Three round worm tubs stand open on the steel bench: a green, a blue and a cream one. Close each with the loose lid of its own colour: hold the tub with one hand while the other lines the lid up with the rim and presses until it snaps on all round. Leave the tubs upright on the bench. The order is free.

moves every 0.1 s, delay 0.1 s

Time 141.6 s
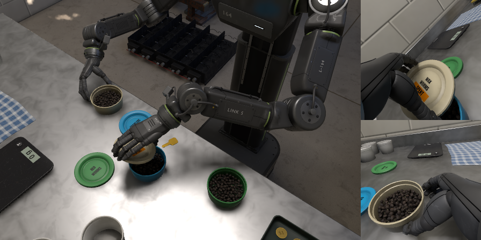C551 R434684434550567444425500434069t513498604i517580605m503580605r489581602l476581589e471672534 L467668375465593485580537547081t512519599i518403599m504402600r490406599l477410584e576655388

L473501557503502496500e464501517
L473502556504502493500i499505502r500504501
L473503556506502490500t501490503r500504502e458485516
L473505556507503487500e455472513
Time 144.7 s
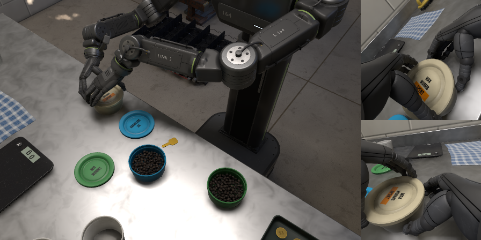C551 R434684434550567444425500434069t513498604i517580605m503580605r489581602l476581589e471672534 L441679426492599506589505545081t513518599i517402599m504401600r489406601l477410584e538632406

R502499500
L502500500
L502500500
hold
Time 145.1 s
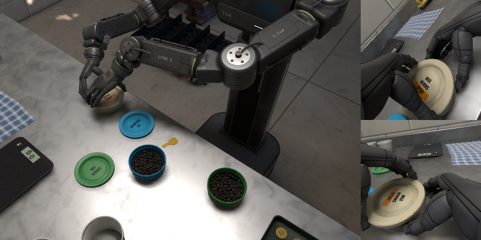C551 R434684433550567444425500434069t513498604i517580605m503580605r489581602l476581589e471672534 L442680426491599506589505545081t513517599i517402599m504401600r489406601l477410584e538632407

R501499500
Lt498492503i499504502m500501500r501505501
L501499500t499497501i500501501r500502501
L501498500t500501500i500499500m500499500r500499500
Lt500501499i500499499m500499499r500499499l500498499
Lt500502498i500499498m500498498r500498499l500497498
R502499500 L502495500t500502499i500498498m500497498r500498498l500497498
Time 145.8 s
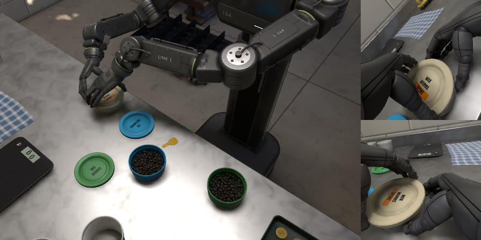C551 R434684433550567444425500434069t513498604i517580605m503580605r489581602l476581589e471672534 L441679426492599506589505545081t513519599i518401599m504400599r489404600l476409583e538632407

L501491500500500501500t501506496i500494496m500494496r500493495l500494495
L498486498497500505500t500511491i500490492m500491493r501489491l498487488
L494483495495499509500t500509492m500492494
L489482492492499513500r500492493
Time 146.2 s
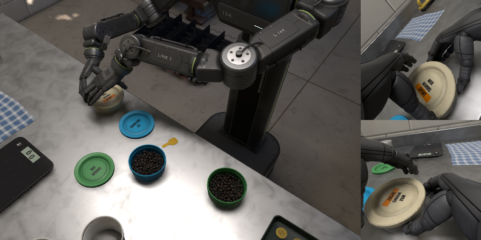C551 R434684433550567444425500434069t513498604i517580605m503580605r489581602l476581589e471672534 L440676425487599503589510545081t513529591i518392591m504391592r490394592l475397573e538631406

L484484489491499515500t500502498r500495496l499497497
L481488487490499516500t500501499
L479492486490498516500
R502499499 L480496486490498515500
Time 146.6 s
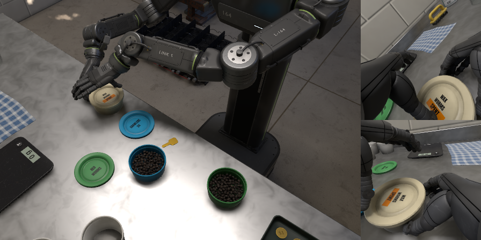C551 R434684433550567444425500434069t513498604i517580605m503580605r489581602l476581589e471672534 L434671421471595493585529544081t513531589i518390589m504389591r490389588l474395570e537631407

L483499488492499513500
L489505492495500509500
L496510496
L500512499e499505505
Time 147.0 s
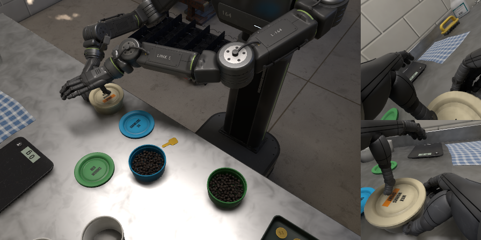C551 R434684433550567444425500434069t513498604i517580605m503580605r489581602l476581589e471672534 L427672416458590485579544542081t513531589i518390589m504389591r490389588l474395571e536634409

Rt500503500i500497500m500497500r500497500l500498501 L502511500
Rt500505500m500499500 L502509500
Rt500509501i500495501m500498500r500494500l501495502 L502509500
Rt501512501i500493501m500497500 L501511500
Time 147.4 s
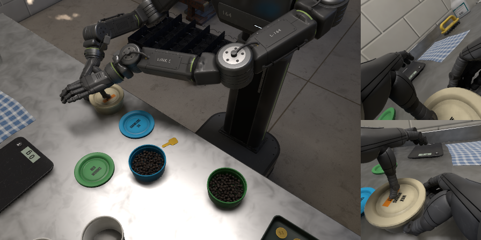C551 R434684433549567444425500434065t512502605i517579605m503578605r490577602l477579590e471672534 L427675416458590485579544542081t513531589i518390589m504389591r490389588l474395571e536635410

Rt501509501m500498500 L501512500499499501500t499500500
Rt502504500m500498500r500497500l500497501 L501512499
Rt502505500i501495500 L501513499
hold
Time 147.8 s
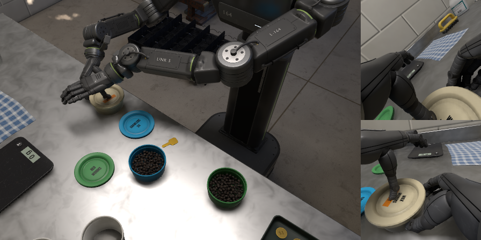C551 R434684433549567444425500434060t511504605i517578606m503576605r490573602l477575592e471672534 L427675417461591486580542543081t512531589i518390589m504389591r490389588l474395571e536634411

Ri500495500m500499500r500499500l500499500
Rt502506500i500494500m500498500r500498500l500498500 L501508499e504513502
Rt501505500i500495500m500499500r500499500l499500500 L501503498t501500500e504514501
Rt501501501i501498501m500502500r500503500l499502499 L501496498t501501500
